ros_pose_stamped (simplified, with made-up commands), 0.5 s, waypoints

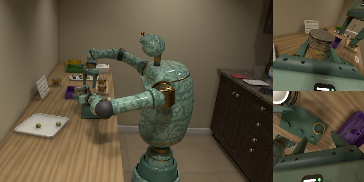R 489 -265 1025, 7 8 -99, 73 -68 0, 80. L 541 -127 997, 57 -81 -12, -82 -58 1, 62. Base. Camera 399 1474 1596, -13 -94 -32, -99 10 10
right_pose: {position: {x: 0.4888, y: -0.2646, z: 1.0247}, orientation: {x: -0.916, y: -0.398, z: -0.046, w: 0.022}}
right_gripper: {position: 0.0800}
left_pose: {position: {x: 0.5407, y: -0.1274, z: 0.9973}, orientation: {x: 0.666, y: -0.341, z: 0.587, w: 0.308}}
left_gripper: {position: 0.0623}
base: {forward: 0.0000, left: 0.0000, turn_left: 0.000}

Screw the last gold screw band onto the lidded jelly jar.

right_pose: {position: {x: 0.4837, y: -0.2733, z: 0.9263}, orientation: {x: -0.784, y: -0.616, z: -0.055, w: 0.044}}
left_pose: {position: {x: 0.5407, y: -0.1272, z: 0.9976}, orientation: {x: 0.665, y: -0.341, z: 0.588, w: 0.309}}
left_gripper: {position: 0.0524}
base: {forward: 0.0000, left: 0.0000, turn_left: -0.001}
